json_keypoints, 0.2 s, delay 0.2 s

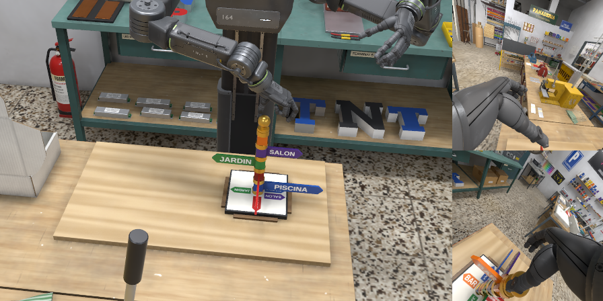R 475 110 306, 0 0 -100, -8 100 0, 63, tips 17 -6 104, 20 70 105, 5 69 105, -8 34 55, -18 33 50. L 544 300 572, 24 -80 -55, -96 -28 0, 81, tips 13 10 103, 18 -89 104, 3 -89 105, -11 -90 102, -24 -88 86. Base. Camera 1658 75 1154, -77 -6 -64, -11 99 3
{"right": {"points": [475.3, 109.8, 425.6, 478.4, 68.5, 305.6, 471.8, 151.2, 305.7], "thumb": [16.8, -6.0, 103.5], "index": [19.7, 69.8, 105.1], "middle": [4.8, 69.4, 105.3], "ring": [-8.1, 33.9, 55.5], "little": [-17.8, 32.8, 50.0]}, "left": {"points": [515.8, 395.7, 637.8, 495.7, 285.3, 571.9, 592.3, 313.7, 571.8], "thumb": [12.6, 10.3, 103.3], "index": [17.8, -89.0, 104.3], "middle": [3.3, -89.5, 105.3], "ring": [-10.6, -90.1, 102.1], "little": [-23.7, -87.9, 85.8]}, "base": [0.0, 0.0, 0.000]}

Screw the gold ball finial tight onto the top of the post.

{"right": {"points": [490.5, 117.1, 423.8, 497.4, 86.0, 303.7, 482.5, 149.1, 304.0], "thumb": [17.5, 12.7, 103.5], "index": [19.7, 70.0, 105.1], "middle": [4.8, 69.5, 105.3], "ring": [-8.1, 33.9, 55.0], "little": [-17.5, 32.9, 49.2]}, "left": {"points": [515.8, 398.7, 636.9, 495.7, 288.1, 571.3, 592.2, 316.5, 571.1]}, "base": [-0.2, 0.3, 0.001]}
